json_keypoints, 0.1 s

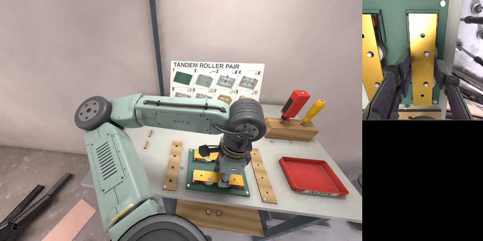R 390 -215 53, 0 0 -100, -91 42 0, 37. Base. Head -18 43. Camera 235 -26 486, 70 -23 -68, -31 -95 0
{"arm": {"points": [390.2, -214.9, 173.1, 415.5, -227.0, 53.0, 364.0, -203.0, 53.2]}, "base": [0.0, 0.0, 0.000], "head": [-0.313, 0.742]}

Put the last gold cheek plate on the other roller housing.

{"arm": {"points": [390.3, -214.8, 173.5, 421.8, -229.8, 53.4, 357.9, -200.0, 53.6]}}
